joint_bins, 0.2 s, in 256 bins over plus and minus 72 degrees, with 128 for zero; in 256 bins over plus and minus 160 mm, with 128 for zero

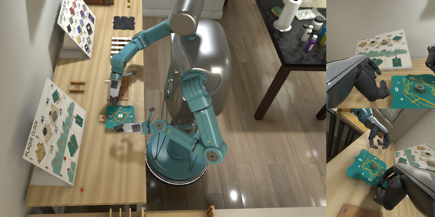R joints 51 18 -63 103 51 -69 -4, 416 43 49, 0 0 -100, 30 95 0, 3, tips 18 33 107, 20 57 108, 7 45 63. L joints -26 36 -13 136 -33 -36 95, 388 223 61, 58 -40 -71, -80 -44 -41, 12, tips 18 -28 107, 18 -66 108, 6 -43 74. Torso joints 307. Base. Camera 313 1066 1333, -9 -60 -79, -100 4 8

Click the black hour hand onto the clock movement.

130 114 124 122 121 125 136 0 128 128 128 128 128 128 128 128 128 128 128 128 128 128 128 128 31 128 128 128 128 128 128 128 128 128 128 128 128 128
